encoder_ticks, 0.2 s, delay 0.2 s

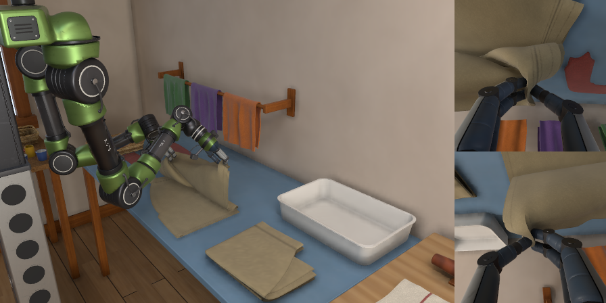R joints -20 8 114 -52 -100 -77, 585 -163 203, 57 -3 -82, 1 100 -4, 0, tips 0 -5 141, 12 9 145, -12 8 144. L joints -20 -2 114 -50 -95 -71, 536 174 128, 53 2 -85, 1 100 3, 0, tips 0 7 142, 12 -9 144, -12 -9 144. Torso joints 658. Base. Camera -222 -1294 811, 54 75 -38, 80 -60 -3
1822,2138,3348,1457,915,1168,0,0,-5,141,12,9,145,-12,8,144,1818,2026,3341,1479,968,1239,0,0,7,142,12,-9,144,-12,-9,144,658,0,0,2048

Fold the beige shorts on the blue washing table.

1822,2139,3347,1457,915,1168,0,0,12,131,12,-8,136,-12,-8,136,1819,2027,3340,1479,968,1239,0,0,-13,130,12,8,137,-12,8,136,658,0,0,2048
